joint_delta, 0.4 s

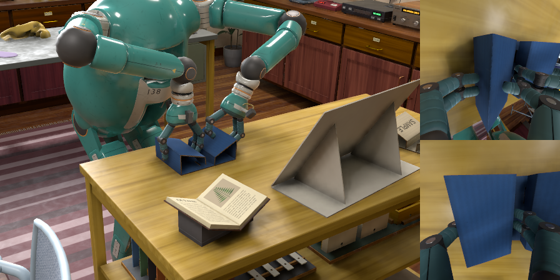R joints 111 71 -94 128 87 -72 6, 394 -178 34, -2 -4 -100, 25 97 -4, 78, tips 0 -48 146, 12 47 147, -12 47 147. L joints 104 48 -85 107 -83 49 -28, 425 -55 34, -12 -50 -86, -22 -83 51, 35, tips 0 28 127, 12 -24 130, -12 -24 130. Torso joints 387. Base. Camera 1357 -1132 687, -61 68 -41, 74 67 1

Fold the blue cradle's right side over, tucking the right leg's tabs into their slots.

R498483493489496485507483t500505500i500496500m500497500 L498494494495495501502485t500496501i500502499m500502500 B500500500
